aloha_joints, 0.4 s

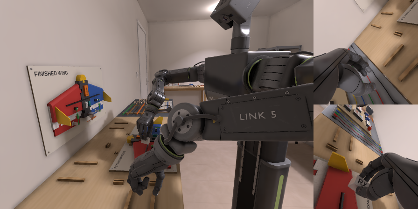R joints 84 56 -107 130 38 -40 43, 429 -93 120, 14 5 -99, 62 78 13, 16, tips 13 23 105, 20 52 106, 6 52 106, -8 34 50, -18 34 45. L joints 105 76 -121 124 63 -42 34, 462 260 151, 0 0 -100, -90 43 0, 22, tips 13 -22 104, 20 -56 105, 6 -56 105, -8 -34 55, -18 -33 50. Torso joints 786. Base. Camera 489 564 426, -17 -96 -23, -98 18 -3
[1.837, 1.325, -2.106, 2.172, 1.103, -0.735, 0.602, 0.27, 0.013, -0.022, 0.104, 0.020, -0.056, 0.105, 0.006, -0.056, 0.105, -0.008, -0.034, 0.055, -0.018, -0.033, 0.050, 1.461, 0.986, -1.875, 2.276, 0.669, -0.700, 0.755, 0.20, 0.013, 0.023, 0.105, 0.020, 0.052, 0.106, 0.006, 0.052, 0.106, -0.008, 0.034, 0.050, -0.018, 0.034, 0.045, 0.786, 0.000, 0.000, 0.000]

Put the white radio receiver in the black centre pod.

[1.835, 1.323, -2.107, 2.170, 1.101, -0.734, 0.604, 0.27, 0.013, -0.022, 0.104, 0.020, -0.057, 0.105, 0.006, -0.056, 0.105, -0.008, -0.034, 0.055, -0.018, -0.033, 0.050, 1.702, 1.309, -2.277, 2.286, 1.323, -0.314, -0.303, 0.02, 0.013, 0.030, 0.103, 0.019, 0.048, 0.105, 0.006, 0.049, 0.105, -0.008, 0.035, 0.050, -0.018, 0.034, 0.045, 0.787, 0.000, 0.000, 0.000]
